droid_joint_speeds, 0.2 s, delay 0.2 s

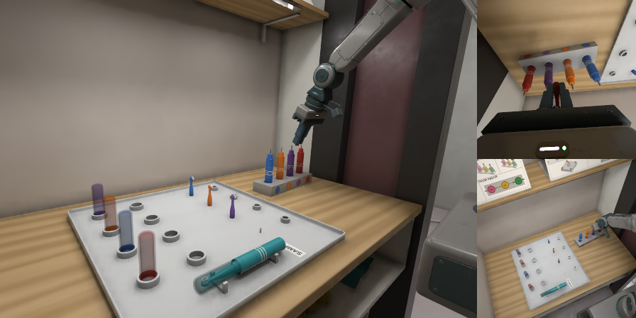R joints 28 27 20 110 -14 22 3, 613 -95 177, 41 -1 -91, 3 100 0, 12. Torso joints 584. Base. Camera 102 627 284, 73 -65 -21, -66 -75 3

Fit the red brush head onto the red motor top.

[0.00, 0.16, -0.18, -0.38, 0.00, 0.18, 0.10, 1.00, 0.000, 0.000, 0.000, 0.00]
